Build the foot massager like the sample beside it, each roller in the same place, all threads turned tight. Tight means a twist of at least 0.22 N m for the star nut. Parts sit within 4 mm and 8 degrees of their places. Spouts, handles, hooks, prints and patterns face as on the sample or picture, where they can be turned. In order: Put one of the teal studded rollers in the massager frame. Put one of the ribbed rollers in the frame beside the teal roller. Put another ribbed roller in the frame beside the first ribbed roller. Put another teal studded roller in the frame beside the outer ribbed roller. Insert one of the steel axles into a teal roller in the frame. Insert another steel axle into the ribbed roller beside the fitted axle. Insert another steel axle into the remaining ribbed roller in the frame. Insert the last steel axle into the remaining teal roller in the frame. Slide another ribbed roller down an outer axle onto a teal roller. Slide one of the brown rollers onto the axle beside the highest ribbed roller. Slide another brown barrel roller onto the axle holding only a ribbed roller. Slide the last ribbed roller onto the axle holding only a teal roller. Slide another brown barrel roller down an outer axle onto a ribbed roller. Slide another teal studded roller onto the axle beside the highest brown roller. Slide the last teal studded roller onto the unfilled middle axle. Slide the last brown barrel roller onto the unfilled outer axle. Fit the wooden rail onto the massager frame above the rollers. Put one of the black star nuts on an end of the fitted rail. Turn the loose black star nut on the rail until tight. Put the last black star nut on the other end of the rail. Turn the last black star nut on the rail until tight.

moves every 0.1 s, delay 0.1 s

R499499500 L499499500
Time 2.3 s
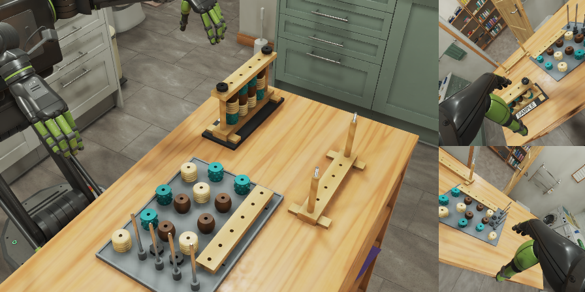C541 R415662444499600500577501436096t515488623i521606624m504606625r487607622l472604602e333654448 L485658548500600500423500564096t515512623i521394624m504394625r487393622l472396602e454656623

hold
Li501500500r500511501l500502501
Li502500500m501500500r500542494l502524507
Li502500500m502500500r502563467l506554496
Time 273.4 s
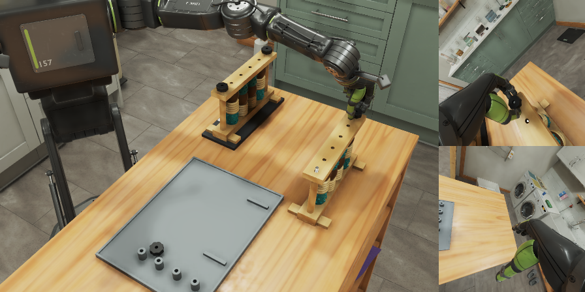C541 R393650403499600501534501406096t515488623i521606624m504606625r487607622l472604602e323642448 L587689498499600500432499427028t515476625i524433625m506433625r490460566l478461559e513638532

L498498501500520500500t502482495i499507498r500500497l501500497
L498498502500532500500i499508498m500508498r500500497
L499498502499542500500r500500497l500500498e512496554
L499498501499547500500r500500497l500500498
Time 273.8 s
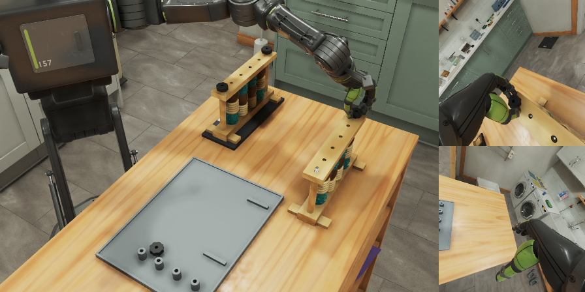C541 R393650402499600501534501406096t515488623i521606624m504606625r487607622l472604602e323642448 L587689498500600500411500455026t516474624i524433625m506434625r490460562l479461556e517636545

L498499500500548500500t500483495m500507497r500500497l500499498
L498499500500548500500
L498499500500548500500t499483496r500499498l500499498
L498498500499546500500
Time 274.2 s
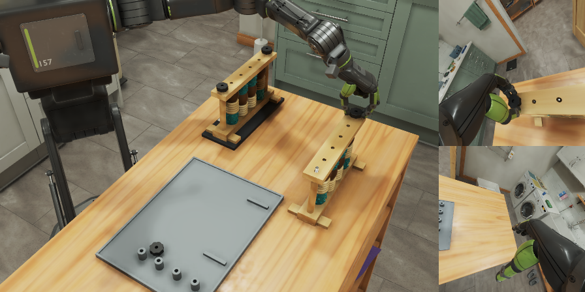C541 R393650403499600501534501406096t515488623i521606624m504606625r487607622l472604602e323642448 L587689498500600500403500524026t516474624i524433625m506433625r490460559l479460553e519638565

L498498501499542500500
L498499501500540500500i499509498r499499498l500499499
L498499501500539500500
L498499500500538500500e501498479
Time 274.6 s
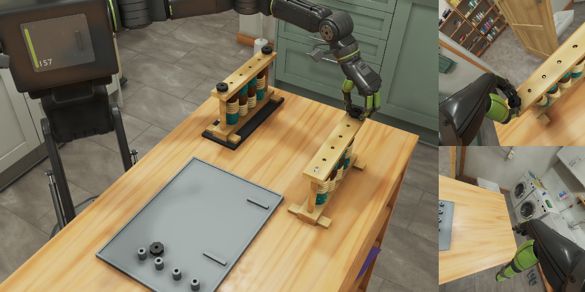C541 R393650403499600501534501406096t515488623i521606624m504606625r487607622l472604602e323642448 L587689498500600500435500576026t515473624i524433625m506433625r490459557l478459552e519641571

L498499500499535500500m500509497r500498499l500500499
L498498501500531499500
L498499501500521499500
hold
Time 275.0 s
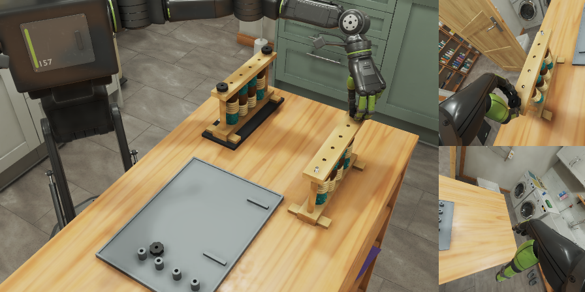C541 R393650402499600501534501406096t515488623i521606624m504606625r487607622l472604602e323642448 L587689497501600499477501597026t515474624i524433625m506433625r490457556l478458551e519641561

hold
L498498501500500500500
hold
hold
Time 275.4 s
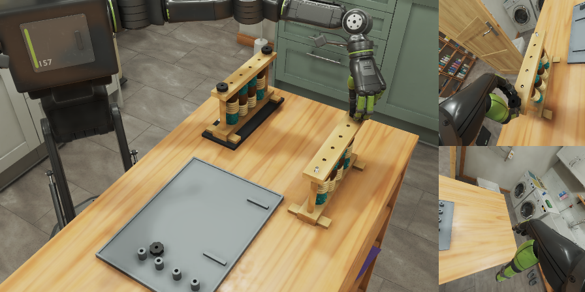C541 R393650403499600501534501406096t515488623i521606624m504606625r487607622l472604602e323642448 L587689497501600499480501598026t515474624i524433625m506433625r490457556l478458551e519641558

L497498501500499500500t501486496i499507498m500507498
L498498501500497500500t500494499i499503499m500503499
L498498501500488500500t500501500i500499500m500499500
L498498501500478500500t500503500i500497500m500497500
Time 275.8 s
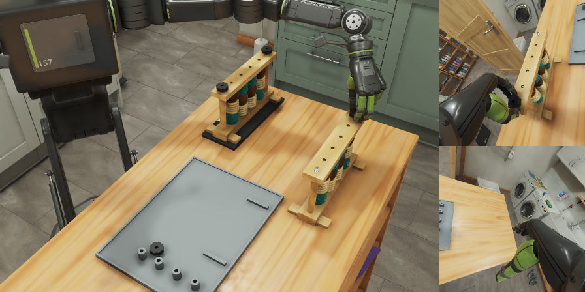C541 R393650403499600501534501406096t515488623i521606624m504606625r487607622l472604602e323642448 L587689497500600499476501597027t514475624i524433625m506433625r490457556l478458551e519641559

L498498501500469500500t501504500i500495500m500495500
L498498501500464500500t501508500i500492500m500492500r500502504l501501503
L498498500500462500500t501506500m500494500r500501504l500501503
L498498500500461500500t500503500r500502507l501502506e498494504
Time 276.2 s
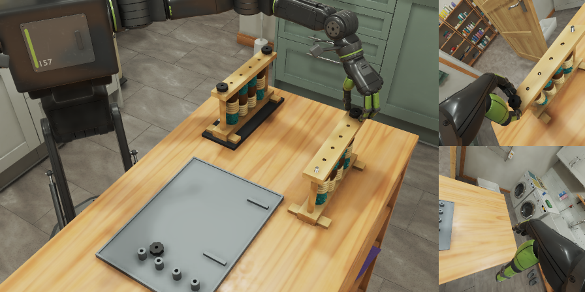C541 R393650403499600501534501406096t515488623i521606624m504606625r487607622l472604602e323642448 L587688498500600500435500576040t515481625i524426625m507426625r490458558l478459552e519641570

L499498500500459500500r500500504l500501504
L499497501500456499500r500500503l500500502
L499498501500453499500i499500500r500500502l500500502
L499498501500452500500r500500502l501501503
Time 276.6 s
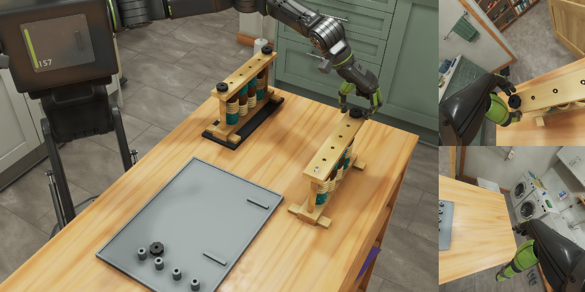C541 R393650403499600501534501406096t515488623i521606624m504606625r487607622l472604602e323642448 L587688498500600500401500517044t515482624i524424625m507424625r490459563l478460557e519638566

L499498501500452500500e496487454
L499498501500452500500r500501501
L499497501500454500500r500501501
L498498501500460500500r500501501
